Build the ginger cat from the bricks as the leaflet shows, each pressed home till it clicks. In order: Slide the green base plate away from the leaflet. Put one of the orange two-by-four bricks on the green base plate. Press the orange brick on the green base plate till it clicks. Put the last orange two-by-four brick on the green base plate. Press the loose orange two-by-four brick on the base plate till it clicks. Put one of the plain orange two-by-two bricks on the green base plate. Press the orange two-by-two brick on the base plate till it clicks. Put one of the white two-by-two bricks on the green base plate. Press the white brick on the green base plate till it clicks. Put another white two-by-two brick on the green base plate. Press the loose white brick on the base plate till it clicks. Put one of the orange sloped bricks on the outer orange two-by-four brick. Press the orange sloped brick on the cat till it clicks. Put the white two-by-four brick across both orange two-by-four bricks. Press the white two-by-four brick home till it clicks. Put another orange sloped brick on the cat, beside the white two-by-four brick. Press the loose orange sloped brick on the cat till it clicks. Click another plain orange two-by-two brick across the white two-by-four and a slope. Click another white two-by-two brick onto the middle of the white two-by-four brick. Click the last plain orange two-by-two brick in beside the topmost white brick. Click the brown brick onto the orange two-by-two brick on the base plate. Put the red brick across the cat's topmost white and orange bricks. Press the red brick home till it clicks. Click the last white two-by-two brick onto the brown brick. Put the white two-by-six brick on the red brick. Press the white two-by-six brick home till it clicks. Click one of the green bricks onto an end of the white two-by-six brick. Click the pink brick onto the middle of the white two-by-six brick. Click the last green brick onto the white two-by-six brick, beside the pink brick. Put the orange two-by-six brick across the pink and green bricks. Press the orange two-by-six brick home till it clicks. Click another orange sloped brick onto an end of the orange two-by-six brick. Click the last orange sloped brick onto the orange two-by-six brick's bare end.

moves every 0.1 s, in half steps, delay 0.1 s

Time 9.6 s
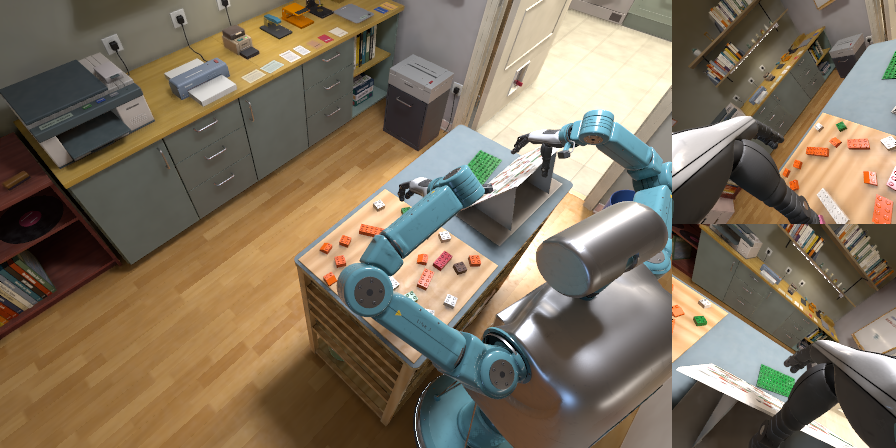C553 R644706463500600500450500587096t515488623i521606624m504606625e718696431 L550691404500600500550500413096t515512623i521394624m504394625e510664335

hold
R500496500 L500496500
R500486498e496496500 L500486498e500502508
R502472498e494486500 L502472498e501496512
R502462498e492476498 L502462498e503486510
R502454498e490468499 L502454498e506476508
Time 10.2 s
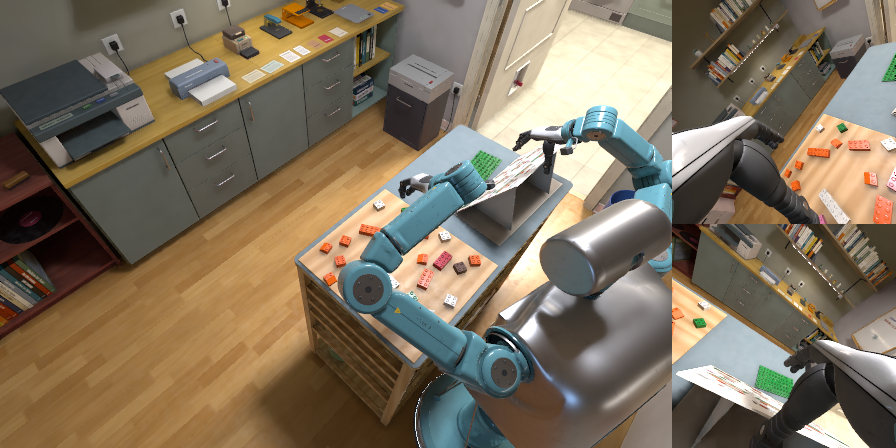C553 R644702463500600500450500587096t515488623i521606624m504606625e717694431 L550687404500600500550500413096t515512623i521394624m504394625e511664336

R500446500e488464501 L500446498e508472508
R500452500e490466499 L500454500e506472504
R500456500e494466496 L500458500e506470502
R500458500e496464494 L500456500502500502500e506468502
R500454500e496460496 L500454500e508466502
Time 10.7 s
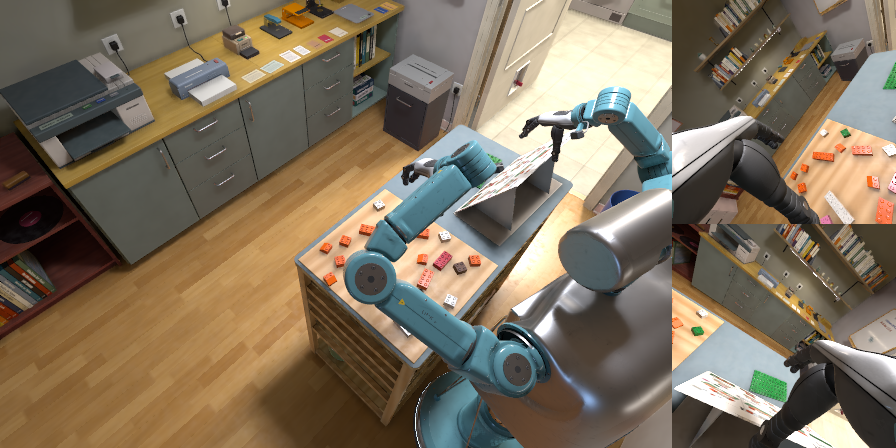C553 R644689463500600500450500587096t515488623i521606624m504606625e714685431 L551674403500600500550500413096t515512623i521394624m504394625e512657338

R498462500e496466496 L500462502500500500500e506470500
R498464500e496468496 L500464502e506472502
R500464502e498468494 L500462500e504472502
R500456500e496464494 L500456500e506468500
R500456500e496462496 L500456500e506466502
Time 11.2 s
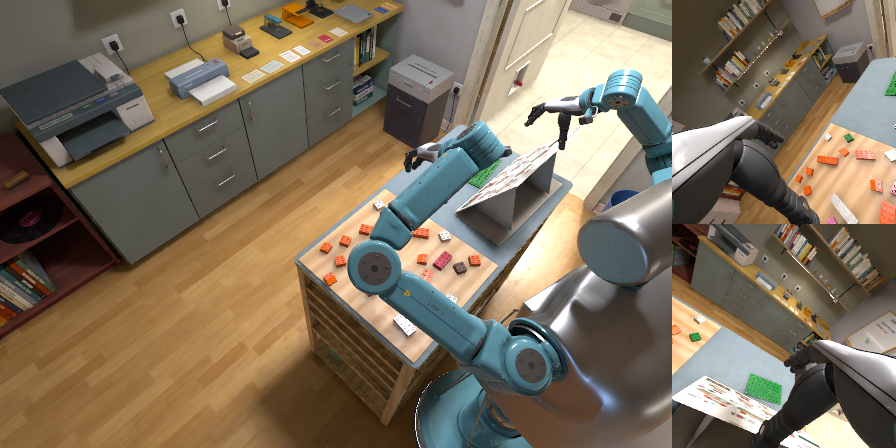C553 R644678463500600500450500587096t515488623i521606624m504606625e713675430 L551663403500600500550501413096t515512623i521394624m504394625e514649338

R500460500e496464496 L500460502e506468502
R500462502e496466496 L498462502e506472502
R500462502e494468498 L498464502e504474504
R498462500e494468498 L500462500e506474506
R498466500e494472498 L500464500e506478506
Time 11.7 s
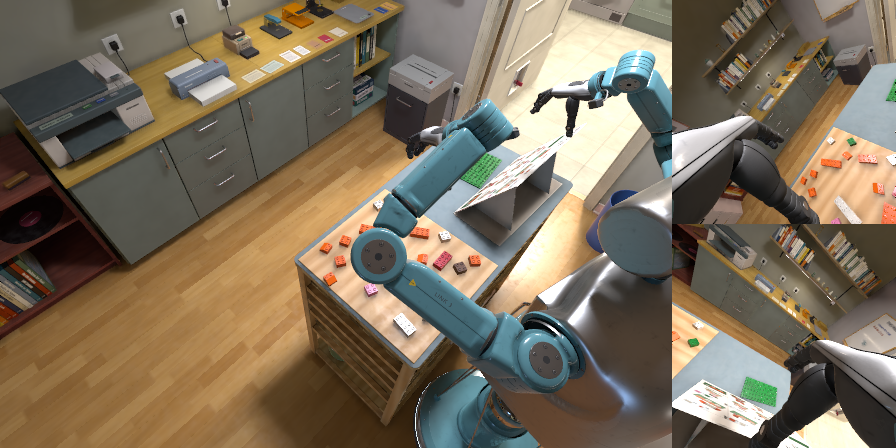C553 R644667463500600500450500587096t515488623i521606624m504606625e711666429 L550652404500600500550501413096t515512623i521394624m504394625e516640339

R500474502e494478498 L500474500e504486508
R500486502e498486496 L498486502e502494508
Re498496498 Le500502506
hold
hold
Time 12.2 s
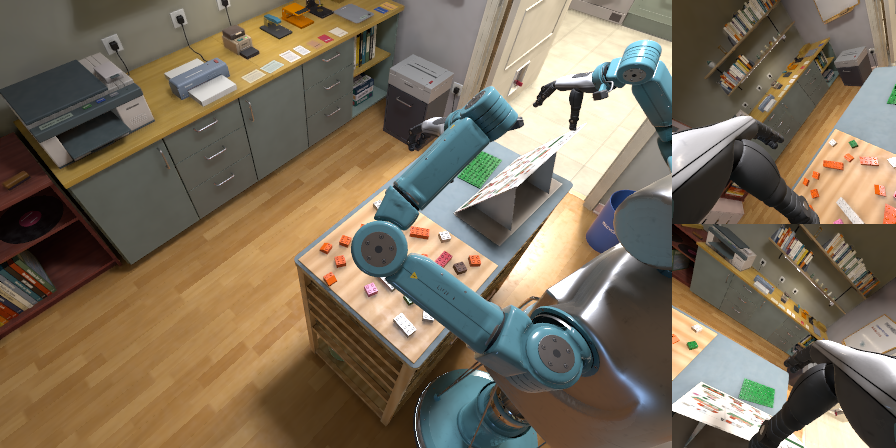C553 R644663463500600500450500587096t515488623i521606624m504606625e710661428 L550648404500600500550501413096t515512623i521394624m504394625e516637340

hold
hold
hold
B497505495
B491513486
B484522475
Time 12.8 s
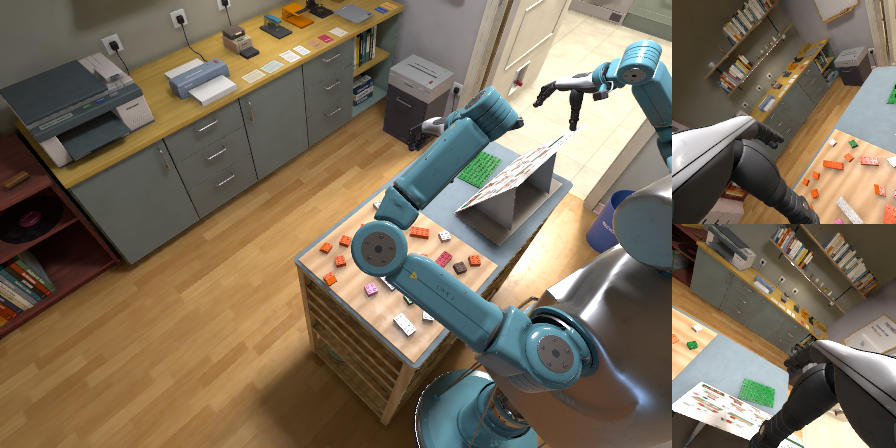C553 R644663463500600500450500587096t515488623i521606624m504606625e710661427 L550648404499600500549500413096t515512623i521394624m504394625e516638340

B479530466
L500498494 B474538458
B471545451
B468549446
B466552443
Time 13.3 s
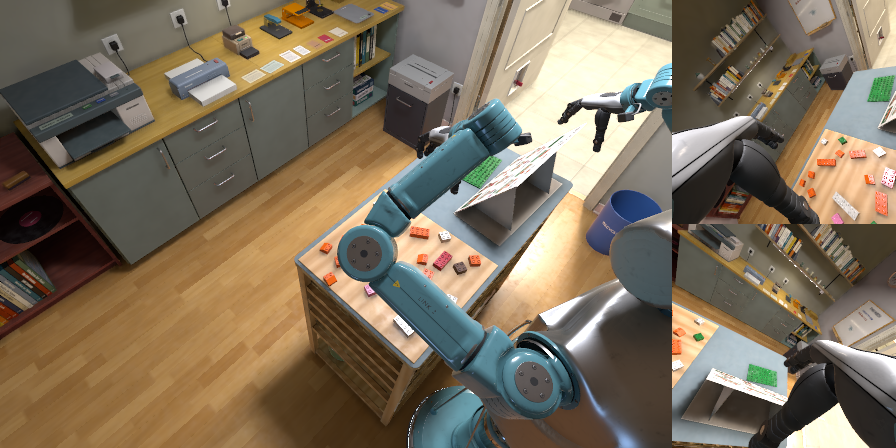C553 R654663441500600500463500593096t515488623i521606624m504606625e714661396 L553647396499600500536500407096t515512623i521394624m504394625e510638337

B465554442
B466554441
B467552443
B469548447
B472543452
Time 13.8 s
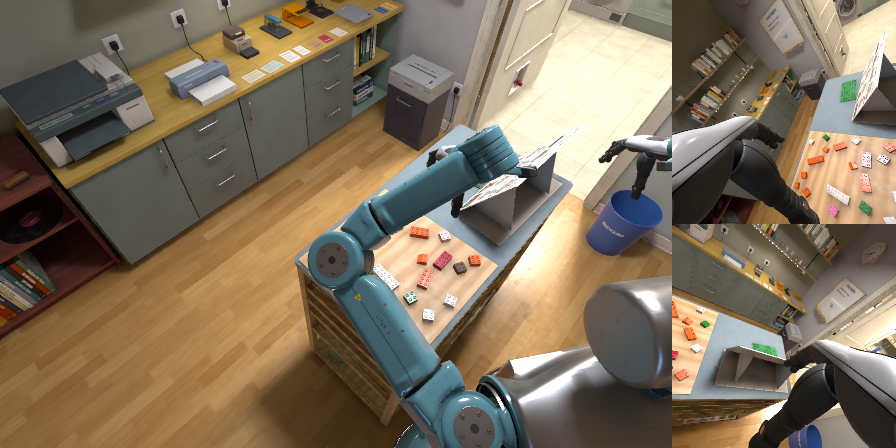C553 R662663402500600501485499599096t515488623i521606624m504606625e711661346 L553647381500600501515501401096t515512623i521394624m504394625e499638334

B475537459
B480529467
B486521476
L504502504498500500500 B492512486
B497505494
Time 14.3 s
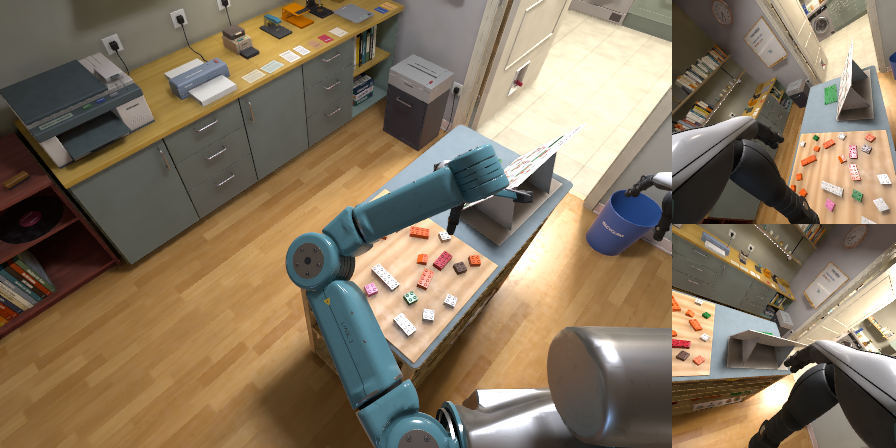C553 R663662377500600501500499600096t515488623i521606624m504606625e703661314 L552647372500600501500501400096t515512623i521394624m504394625e491638334

B498508492
B496520481
B493533469
L488498497 B492544459
B491553450
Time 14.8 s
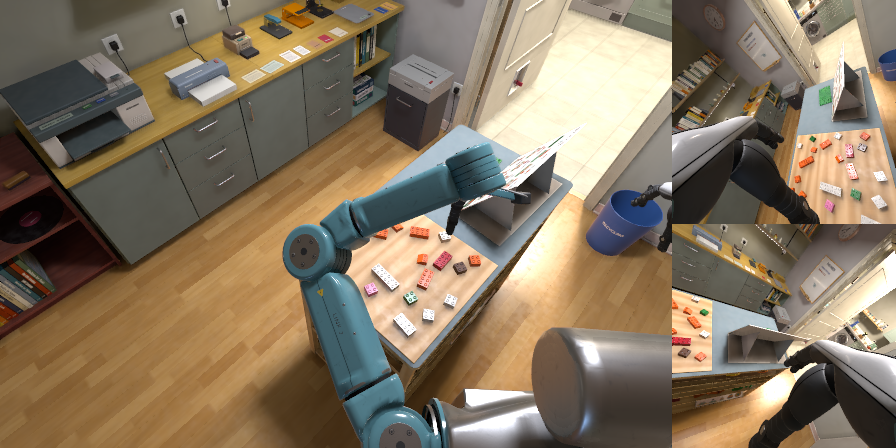C553 R662663370500600500506500600096t515488623i521606624m504606625e697661304 L551648372499600500494500400096t515512623i521394624m504394625e488638338

B490558445
B489560443
B490560443
B491557446
B492550452
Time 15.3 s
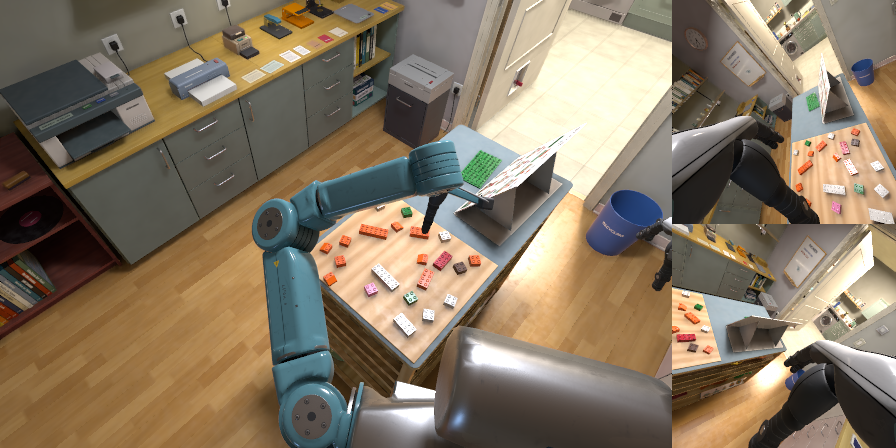C553 R651663347500600501527499596096t515488623i521606624m504606625e672661276 L543647372500600500473500404096t515512623i521394624m504394625e474638352

B493541460
B494531470
B496519482
B499507493
B500503497
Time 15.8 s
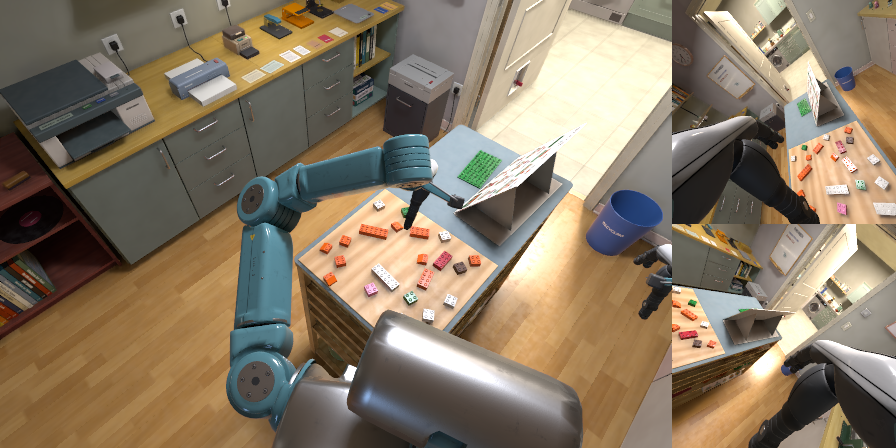C553 R641662334501600500540499592096t515488623i521606624m504606625e653661261 L537647374500600500460500408096t515512623i521394624m504394625e467638364

B498506493
B496513487
R492496498500500500500 B495520482
B494527478
B493532473
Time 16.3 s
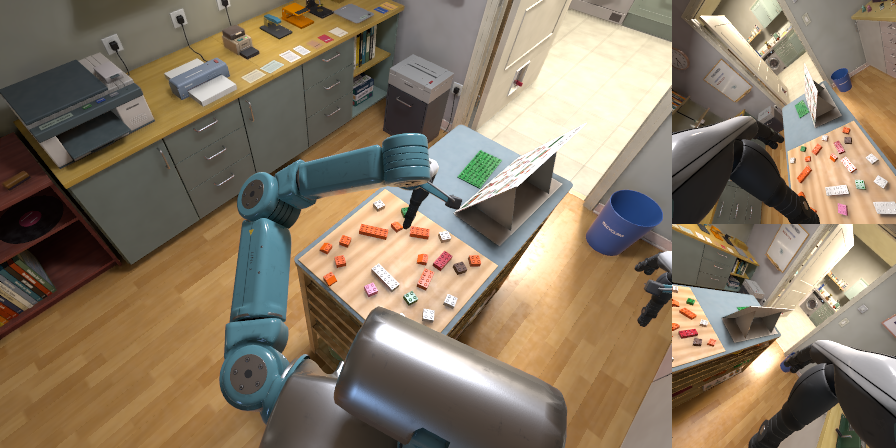C553 R639663331500600500543500590096t515488623i521606624m504606625e647661257 L537647374500600500456500410096t515512623i521394624m504394625e466638367

B492536468
B491540463
B490545460
B490549456
B489553453
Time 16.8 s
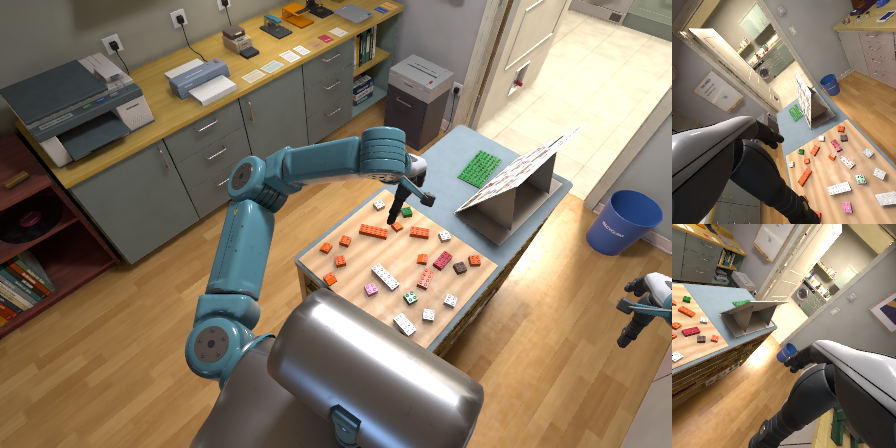C553 R627663320500600500555500584096t515488623i521606624m504606625e625661245 L531647376500600500445500416096t515512623i521394624m504394625e459638378

B489557449
B488560446
B488562444
B487564442
B487567440
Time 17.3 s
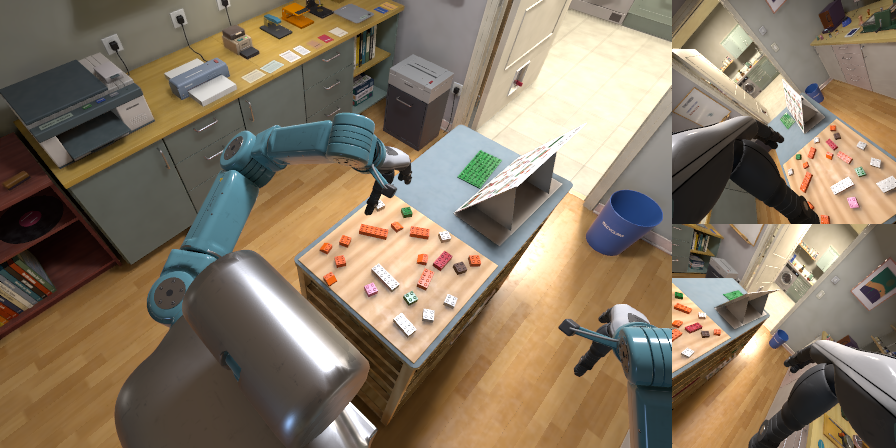C553 R605663306500600500570500571096t515488623i521606624m504606625e589661233 L523647381500600500429500429096t515512623i521394624m504394625e453638397

B487569439
B487570438
B486570437
B486570437
B487570438
